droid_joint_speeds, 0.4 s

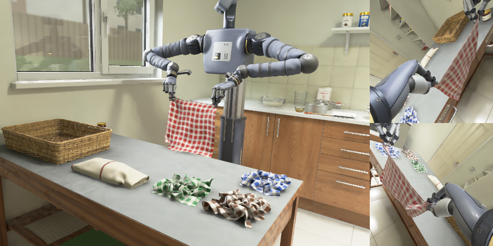R joints 51 70 -88 140 10 -47 65, 390 -159 269, 18 11 -98, 85 49 21, 0, tips 15 43 124, 25 51 126, 6 47 126, -10 42 56, -22 42 51. L joints 52 63 -90 140 8 -55 67, 389 128 267, 18 -11 -98, -85 48 -21, 0, tips 12 -47 122, 23 -43 123, 7 -53 129, -10 -43 56, -22 -42 51. Torso joints 892. Base. Camera 1664 813 463, -81 -55 -21, -57 82 4

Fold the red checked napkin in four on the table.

[-0.04, -0.02, 0.00, -0.03, -0.05, 0.02, 0.01, 1.00, 0.000, 0.000, 0.000, 0.000, 0.000, 0.000, 0.000, 0.000, 0.000, 0.000, 0.000, 0.000, 0.000, 0.000, 0.000, -0.03, -0.01, 0.00, -0.02, -0.04, 0.01, 0.01, 1.00, 0.000, 0.000, 0.000, 0.000, 0.000, 0.000, 0.000, 0.000, 0.000, 0.000, 0.000, 0.000, 0.000, 0.000, 0.000, 0.089, 0.000, 0.000, 0.000]
